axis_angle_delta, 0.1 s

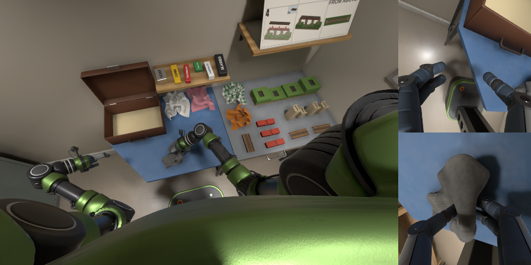R 389 34 41, -3 35 -94, 9 -93 -35, 13, tips 0 -15 144, 12 15 146, -12 15 145. L 421 419 122, 34 -24 -91, 17 -94 31, 60, tips 0 39 145, 12 -38 147, -12 -38 146. Base. Camera 91 -13 939, 40 -10 -91, -24 -97 0

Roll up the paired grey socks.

right position: -0.1 0.5 0.8; rotation: -0.99 -0.09 0.09 10.7; gripper: 0.0; thumb: 0.0 0.6 -0.2; index: 0.0 -0.6 -0.2; middle: 0.0 -0.4 -0.1
left position: 0.0 0.0 0.0; gripper: 6.0; thumb: 0.0 0.0 0.0; index: 0.0 0.0 0.0; middle: 0.0 0.0 0.0
base: 0.0 0.0 0.0
